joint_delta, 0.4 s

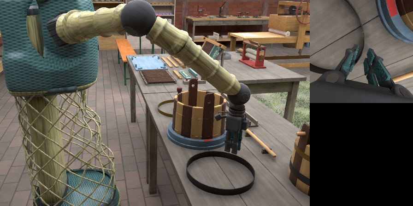R joints 111 54 29 80 -65 -51 -128, 767 -591 61, 0 0 -100, 65 76 0, 26. Torso joints 724. Base. Camera 329 -1619 666, 10 93 -36, 99 -11 1

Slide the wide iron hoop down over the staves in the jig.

R462487503480509527493500 B500500500
